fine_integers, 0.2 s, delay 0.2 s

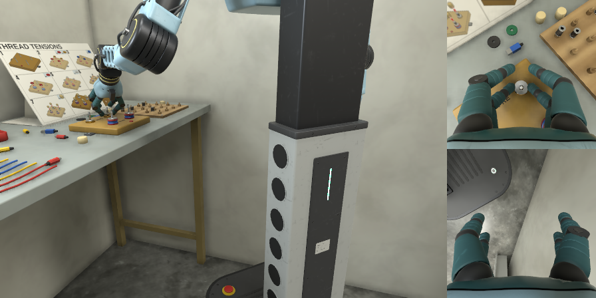R 134 -260 528, 22 -1 -98, 88 -42 20, 112, tips 19 -66 131, 19 66 131, -19 66 131, -19 -66 131. L 438 432 890, 64 10 -77, 15 -99 0, 20, tips 19 18 131, 19 -18 131, -19 -18 131, -19 18 131. Base. Camera -653 503 1076, 86 -40 -31, -42 -91 -1
13386,-26022,52782,25315,16107,2701,11170,1858,-6593,13112,1857,6574,13120,-1857,6574,13120,-1857,-6579,13117,43770,43244,88958,-28921,-2232,-10543,1956,1856,1821,13124,1857,-1755,13081,-1857,-1847,13107,-1857,1794,13127,0,0,0

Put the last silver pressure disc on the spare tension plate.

13371,-26014,52789,25327,16112,2708,11170,1858,-6583,13117,1857,6567,13123,-1857,6567,13123,-1857,-6567,13123,43816,43296,89103,-28924,-2233,-10540,3253,1856,2421,13124,1857,-2455,13082,-1857,-2150,13007,-1857,2257,12979,6,-1,-3
